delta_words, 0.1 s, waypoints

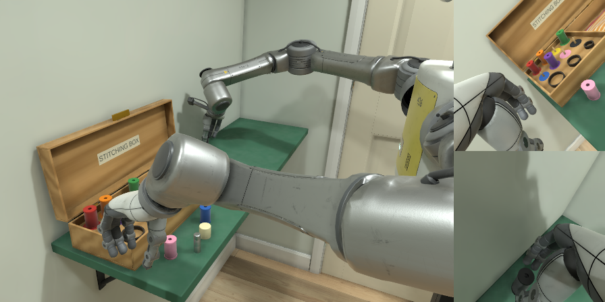R -69 450 1198, -24 97 10, 15 -7 99, 40, tips 14 22 134, 25 79 135, 7 79 135, -12 80 131. L -141 381 453, -10 99 0, 79 8 -60, 38, tips 14 -24 134, 25 -77 135, 7 -78 135, -11 -79 132. Base. Camera 498, 1 39 92, 100 -3 0

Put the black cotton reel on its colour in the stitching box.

R down 6 away 1 close 1t500500500i500500500m500499500r500499500 L right 0 tipaway 0 open 1t500500500i500500500m500501500r500500500 B500500500
